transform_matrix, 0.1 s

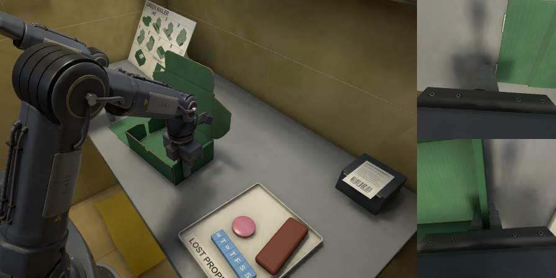R 477 -123 31, 0 0 -100, -1 -100 0, 9. L 477 283 18, 0 0 -100, 0 -100 0, 0. Base. Camera 131 -570 623, 54 54 -65, 70 -71 -1
right matrix: 1.000 -0.005 0.001 0.477 -0.005 -1.000 0.003 -0.123 0.001 -0.003 -1.000 0.031; gripper: 0.009
left matrix: 1.000 -0.002 0.000 0.477 -0.002 -1.000 -0.002 0.283 0.000 0.002 -1.000 0.018; gripper: 0.000
base: 0.000 0.000 0.000

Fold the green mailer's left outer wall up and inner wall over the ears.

right matrix: 1.000 -0.004 -0.002 0.477 -0.004 -1.000 0.000 -0.124 -0.002 0.000 -1.000 0.023; gripper: 0.004
left matrix: 1.000 -0.002 0.001 0.477 -0.002 -1.000 -0.001 0.273 0.001 0.001 -1.000 0.013
